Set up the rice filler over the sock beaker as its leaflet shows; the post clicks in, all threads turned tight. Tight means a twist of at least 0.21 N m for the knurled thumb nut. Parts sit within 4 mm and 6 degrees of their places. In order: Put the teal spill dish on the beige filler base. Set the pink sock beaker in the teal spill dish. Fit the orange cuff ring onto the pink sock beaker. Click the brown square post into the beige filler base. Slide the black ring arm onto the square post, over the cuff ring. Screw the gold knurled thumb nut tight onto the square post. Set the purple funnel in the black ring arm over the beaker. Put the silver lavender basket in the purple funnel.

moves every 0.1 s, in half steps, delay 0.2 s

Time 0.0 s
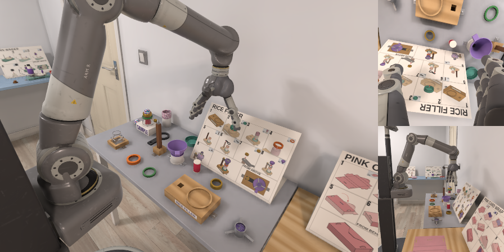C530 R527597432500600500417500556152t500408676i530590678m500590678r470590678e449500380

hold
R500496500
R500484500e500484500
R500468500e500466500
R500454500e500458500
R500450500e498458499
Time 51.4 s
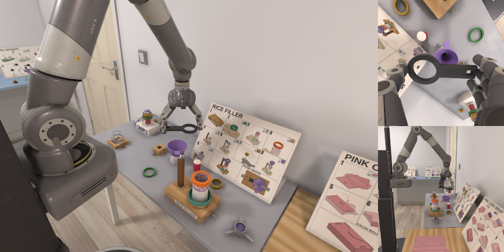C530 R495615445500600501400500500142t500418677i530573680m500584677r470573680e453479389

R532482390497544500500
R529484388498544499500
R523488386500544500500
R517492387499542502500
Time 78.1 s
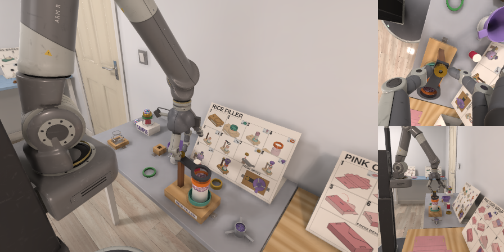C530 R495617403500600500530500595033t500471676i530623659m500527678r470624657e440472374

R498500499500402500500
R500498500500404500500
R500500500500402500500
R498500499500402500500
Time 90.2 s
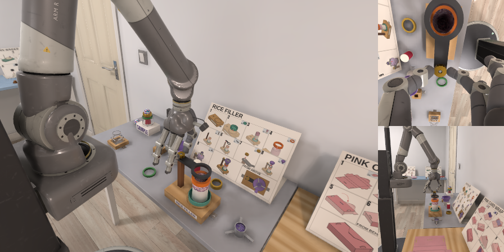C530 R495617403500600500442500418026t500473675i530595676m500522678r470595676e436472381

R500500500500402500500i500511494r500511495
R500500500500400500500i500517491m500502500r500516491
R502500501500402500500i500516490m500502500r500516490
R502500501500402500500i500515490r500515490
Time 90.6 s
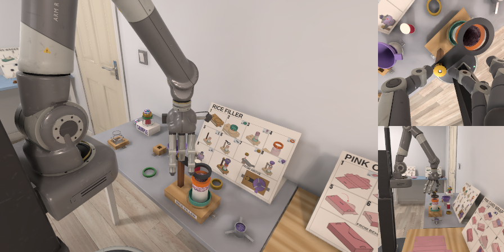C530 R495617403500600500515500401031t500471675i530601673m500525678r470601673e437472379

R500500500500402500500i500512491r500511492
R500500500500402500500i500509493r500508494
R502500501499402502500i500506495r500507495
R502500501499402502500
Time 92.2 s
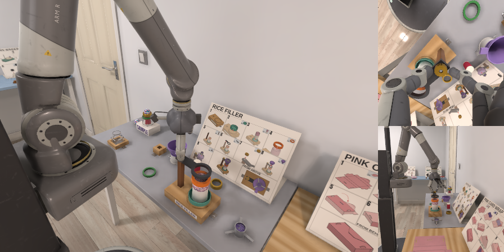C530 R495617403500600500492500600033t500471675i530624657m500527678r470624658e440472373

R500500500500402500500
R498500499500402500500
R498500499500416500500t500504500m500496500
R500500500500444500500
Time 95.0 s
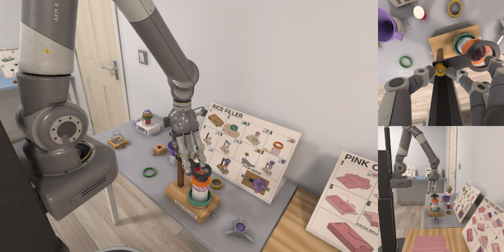C530 R495617403500600500542500409021t500476676i530595676m500520677r470603673e438472378

R501502498500586500500i500501500r500505496
R500502500500548500500t500506498i500498501r500504497
Ri500496501m500495498
Rt500506498i500497501m500493498
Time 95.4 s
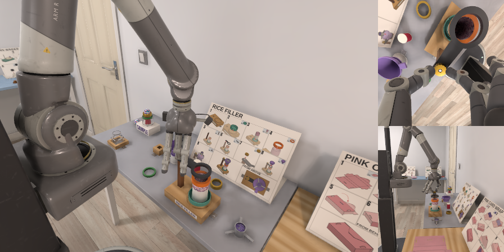C530 R495617403500600500476500403021t500476675i530599675m500520677r470604673e437472379

Rt500507498m500492498r500505497
Rt500505499m500495499r500504498
Rt500501500m500499500r500501500
Rt500499500m500501500r500498501
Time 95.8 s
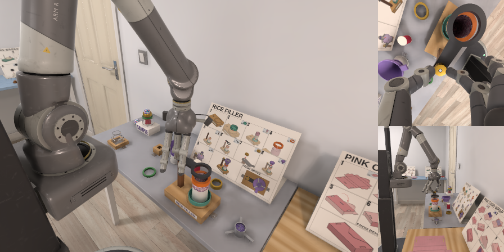C530 R495617403500600500474500403021t500476675i530596676m500520677r470604673e436472379

Rt500497500m500503500
Rt500496500m500504500
Rr500502499
Rt500498500i500506497m500503500r500507496
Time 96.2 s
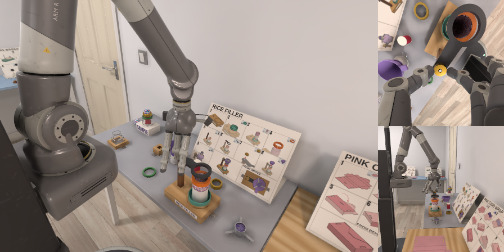C530 R495617403500600500474500403026t500473676i530595676m500522678r470600675e436472379

Ri500510495r500510494
Ri500518490m500502500r500508495
R500504500i500519488r500511492
R500506500t500506500i500519486m500495500r500517487
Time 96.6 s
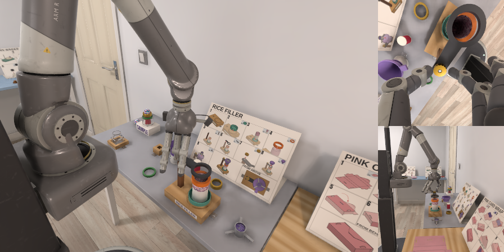C530 R495618403500600500474500403031t500471676i530603672m500526678r470607671e437472379

R500504500t500501500i500512491m500499500
Rt500508498i500503498m500488497r500508493
Rt500516494i500495504m500477491r500499500
Rt500524490i500492507m500467484r500494504
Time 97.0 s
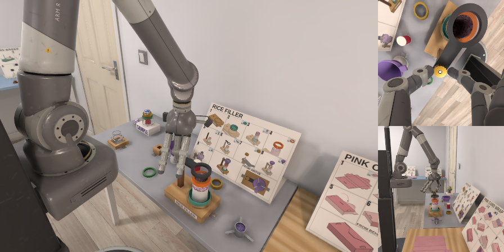C530 R495618403500600500474500403028t500473676i530624657m500524678r470621660e437472380

Rt500521491i500491507m500472487r500494505
Rt500522490i500494505m500470485r500496503
Ri500495504r500498501
Ri500496503r500498501
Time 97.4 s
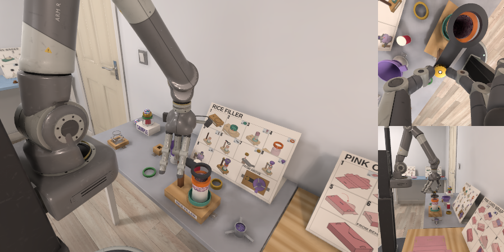C530 R495619403500600500474500403020t500475675i530614666m500519676r470611668e437472380

Rt500522491i500497502
R501498498500506500500
R501498498500526500500
R500498500500542500500
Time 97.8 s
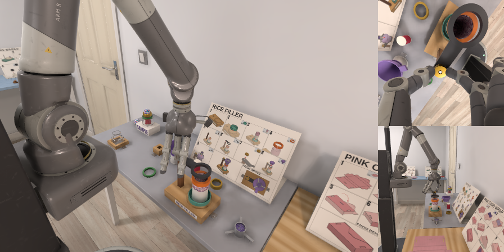C530 R495619403500600500474500403020t500476675i530609670m500519676r470604673e437472380

R498498499500548500500i500498501r500504497
R498498499501548498500
R500498500501548498500
R500498500500550500500i500497502m500469485
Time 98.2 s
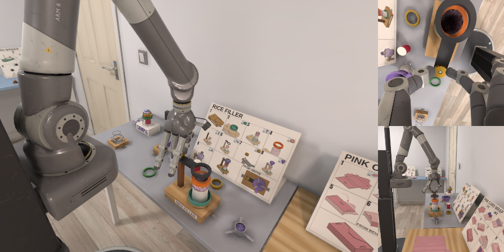C530 R495619403500600500447500416021t500476675i530607671m500519676r470603673e437472381

R501498498500550500500
R500498500500542500500
R497500500500524500500
R498500503t500521491i500500499
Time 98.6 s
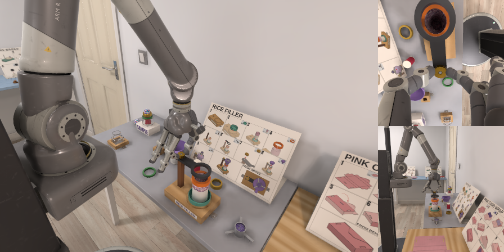C530 R495618402500600500420500440020t500476675i530604673m500520676r470602674e436473382

hold
Ri500499500
R498500503500506500500i500495502e502498494
R498500503500526500500i500494503
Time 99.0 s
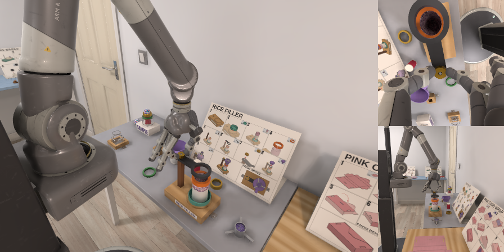C530 R495619402500600500416500446020t500477674i530603672m500520676r470602674e436473383

R498500503500538500500i500494503m500469484
R497500505500524500500i500495502
R497500505500508500500
hold
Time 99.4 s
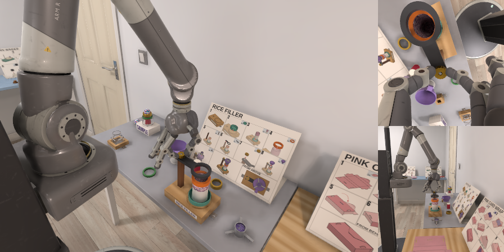C530 R495619402500600500407500463019t500477674i530597675m500519676r470602674e436473383

hold
Rt500513495m500479491r500504498
Rt500503499m500495498r500501499
Rt500499500m500501500r500499500
R499500502t500498500m500502500r500499501
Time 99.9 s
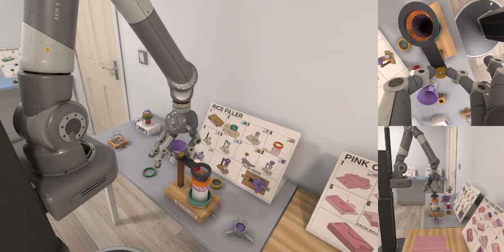C530 R495619402500600500406500465019t500477674i530594676m500519676r470602674e436473383

Rt500498500m500502500
hold
R500500500500486500500t500499500i500506497m500502500r500503498
R500498500500446500500t500499500r500504498
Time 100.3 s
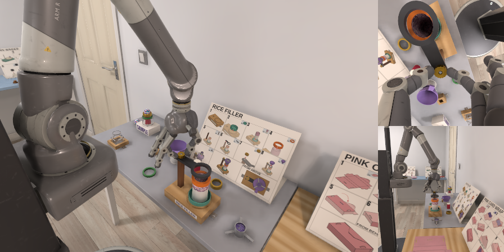C530 R495618403500600500407500464025t500474675i530594676m500522676r470602674e436473383

R500498500500412500500
R501500498500402500500
R501500498500402500500t500498501i500516490m500502502r500507495
R500500500500432500500t500498501i500525483m500493502r500520484
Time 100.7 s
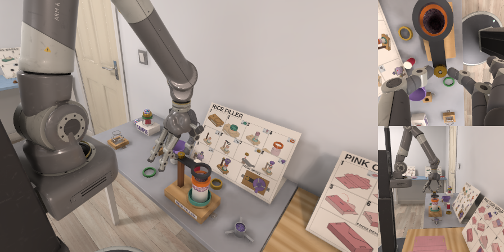C530 R495618403500600500426500432028t500473675i530599674m500524676r470606672e436472381

R500500500502474501500t500502500i500520486m500496500r500519485
Rt500513497i500505497m500483494r500511491
R500500500500500500500t500504500i500504497m500496500r500509492
R500500500t500502500i500502498m500494499r500507494
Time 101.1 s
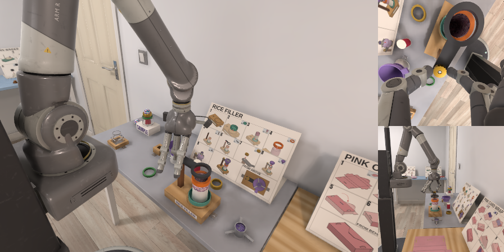C530 R495618403500600500468500405026t500472675i530620660m500521678r470616665e437472380

Rt500511496i500497502m500480492r500504497
Rt500521491i500492506m500467483r500498502
Rt500523490m500464481r500492506
Rt500524490i500492506m500463480r500491507
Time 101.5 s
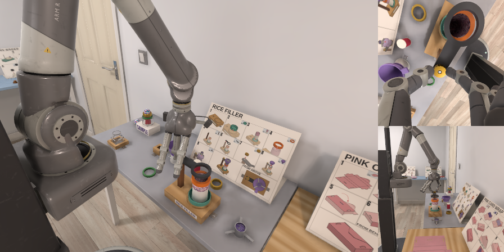C530 R495618403500600500468500405021t500474676i530622659m500519678r470621660e437472380

R500500500500500500500i500492505r500492506
Ri500492505r500492505
Ri500492505r500494504
R500500500501516498500i500493504r500495503
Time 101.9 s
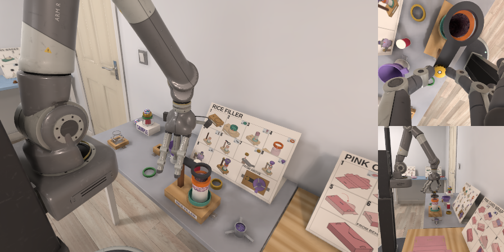C530 R495618402500600500467500406020t500475675i530612666m500518678r470613667e437472380

R500500500501540498500i500493504r500494503
R500500500503554500500i500493504
R500500500502558501500i500494503m500464481r500495502
R499500502500558500500i500494503r500495502
